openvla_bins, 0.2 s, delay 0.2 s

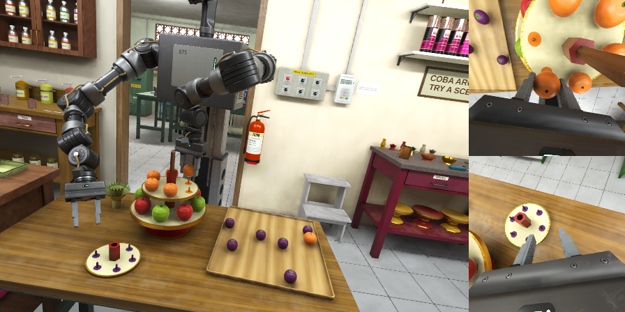R -447 200 814, 23 92 -33, -86 3 -50, 47. L -169 58 1007, -13 95 28, -93 -22 30, 46. Base. Camera 578, 13 -95 -29

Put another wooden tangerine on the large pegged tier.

128 128 128 128 128 128 108 126 139 132 128 128 128 83 128 128 128
